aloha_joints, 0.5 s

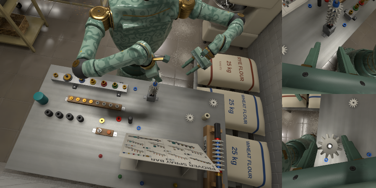R joints 98 29 -59 108 -117 109 -37, 461 -30 293, 6 49 -87, 99 -13 0, 55. L joints 88 66 -65 125 -89 73 -46, 438 147 235, 11 -70 -70, -99 -15 -1, 38. Torso joints 257. Base. Camera 850 -274 1029, -38 17 -91, 27 96 6
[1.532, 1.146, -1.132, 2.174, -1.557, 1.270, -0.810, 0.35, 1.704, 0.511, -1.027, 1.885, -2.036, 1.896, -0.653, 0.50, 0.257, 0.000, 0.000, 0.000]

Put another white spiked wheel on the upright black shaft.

[1.534, 1.147, -1.131, 2.175, -1.556, 1.271, -0.810, 0.35, 1.530, 0.551, -1.068, 1.974, -2.130, 1.784, -0.627, 0.41, 0.256, 0.000, 0.000, 0.000]
